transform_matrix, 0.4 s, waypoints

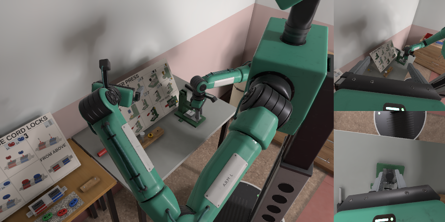R 378 -178 57, -11 0 -99, 1 100 0, 33. L 500 330 570, 26 -88 -39, -97 -24 -10, 110. Base. Camera 96 883 1081, 30 -67 -68, -91 -42 1
right matrix: -0.994 0.015 -0.110 0.378 0.015 1.000 0.004 -0.178 0.110 0.002 -0.994 0.057; gripper: 0.033
left matrix: 0.009 -0.965 0.260 0.500 -0.407 -0.242 -0.881 0.330 0.913 -0.098 -0.395 0.570; gripper: 0.110
base: 0.000 0.000 0.000

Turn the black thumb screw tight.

right matrix: -0.883 -0.460 -0.094 0.381 -0.457 0.888 -0.047 -0.181 0.105 0.001 -0.994 0.040; gripper: 0.015
left matrix: 0.009 -0.965 0.260 0.500 -0.407 -0.241 -0.881 0.330 0.913 -0.098 -0.395 0.570
